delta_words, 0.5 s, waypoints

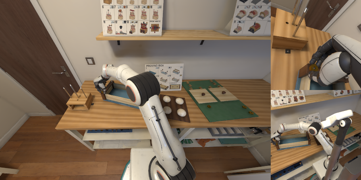R -314 606 612, 0 100 -1, -84 1 54, 19, tips 21 43 177, 34 82 178, 9 85 177, -14 61 79, -32 60 72. Base. Head 0 44. Camera 1615, 0 69 72, 100 0 0

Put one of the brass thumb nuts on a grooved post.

R left 1 down 2 cw 25 close 15t504519495i499493498m500492497r500501499l501500500 B500500500
